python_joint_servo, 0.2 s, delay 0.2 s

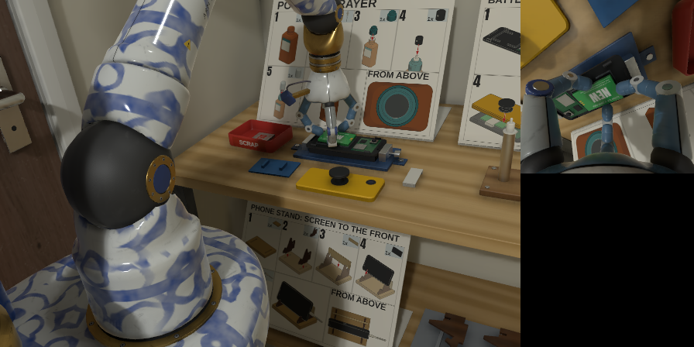R joints -9 44 -8 85 9 49 -34, 607 44 35, 6 2 -100, 84 54 6, 40, tips 0 -32 134, 19 11 131, -26 16 132. Torso joints 439. Camera -217 -386 459, 71 53 -47, 55 -83 -12
arm.servo_j([-0.161, 0.764, -0.135, 1.482, 0.151, 0.849, -0.599])
arm.gripper.move(0.040)
arm.move_thumb(0.000, -0.032, 0.134)
arm.move_index(0.019, 0.011, 0.131)
arm.move_middle(-0.026, 0.016, 0.132)
torso.move(0.439)

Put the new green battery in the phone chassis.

arm.servo_j([-0.216, 0.768, -0.174, 1.489, 0.106, 0.837, -0.546])
arm.gripper.move(0.025)
arm.move_thumb(0.000, -0.020, 0.128)
arm.move_index(0.010, 0.007, 0.126)
arm.move_middle(-0.013, 0.003, 0.123)
